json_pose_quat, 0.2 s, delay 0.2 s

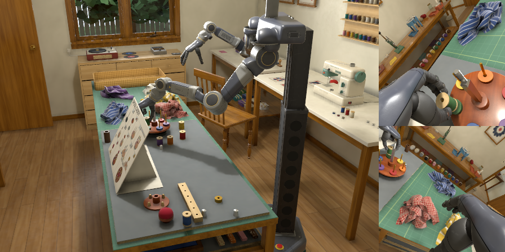R 440 -364 317, 0 0 -100, 97 26 0, 96, tips 15 -12 123, 21 106 124, 4 106 125, -13 107 122, -28 104 102. L 660 65 121, 1 -7 -100, -98 18 -2, 25, tips 15 -25 124, 24 -65 125, 6 -65 125, -10 -43 56, -22 -42 51. Base. Camera 300 1837 841, 7 -92 -39, -100 -7 -2
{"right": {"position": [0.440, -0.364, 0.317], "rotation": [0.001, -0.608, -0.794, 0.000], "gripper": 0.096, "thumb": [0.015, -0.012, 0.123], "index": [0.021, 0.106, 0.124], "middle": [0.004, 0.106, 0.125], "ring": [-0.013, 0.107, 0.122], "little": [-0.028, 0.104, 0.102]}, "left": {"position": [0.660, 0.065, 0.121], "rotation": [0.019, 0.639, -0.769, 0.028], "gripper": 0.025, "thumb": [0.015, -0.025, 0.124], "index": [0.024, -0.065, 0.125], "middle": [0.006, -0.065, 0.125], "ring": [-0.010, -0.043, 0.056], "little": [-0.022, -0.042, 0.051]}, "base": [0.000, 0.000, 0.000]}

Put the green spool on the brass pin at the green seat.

{"right": {"position": [0.440, -0.364, 0.318]}, "left": {"position": [0.661, 0.065, 0.106], "rotation": [0.018, 0.639, -0.768, 0.029], "gripper": 0.010, "thumb": [0.016, -0.038, 0.121], "index": [0.022, -0.057, 0.123], "middle": [0.006, -0.061, 0.124], "ring": [-0.011, -0.043, 0.056]}}
